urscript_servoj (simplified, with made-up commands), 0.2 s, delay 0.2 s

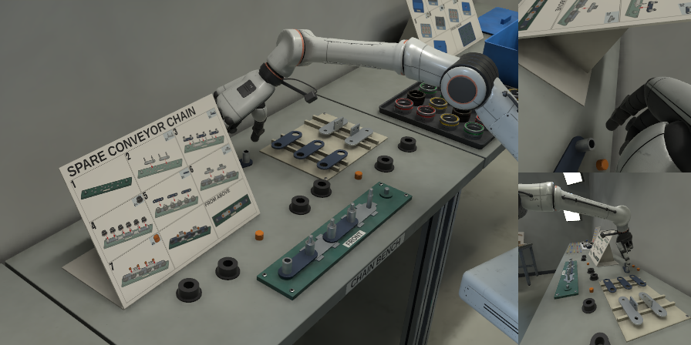R joints -26 47 52 16 62 -102, 751 436 77, 33 0 -95, -1 100 -1, 77, tips 21 -1 177, 21 133 178, 9 62 105, -14 57 94, -31 55 85. Torso joints 414. Base. Camera -556 1233 968, 70 -47 -54, -54 -84 3
servoj([-0.4482, 0.8156, 0.9103, 0.2779, 1.0821, -1.7716])
rq_move(112)
set_thumb([0.021, -0.001, 0.177])
set_index([0.021, 0.133, 0.178])
set_middle([0.009, 0.062, 0.105])
set_ring([-0.014, 0.057, 0.094])
set_little([-0.031, 0.055, 0.085])
set_torso([0.414])
set_base([0.000, 0.000, 0.0000])

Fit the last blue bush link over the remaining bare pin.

servoj([-0.4507, 0.8413, 0.8807, 0.2865, 1.0499, -1.7569])
set_thumb([0.022, -0.001, 0.177])
set_ring([-0.014, 0.057, 0.093])
set_little([-0.030, 0.055, 0.085])
set_base([0.000, 0.000, 0.0001])
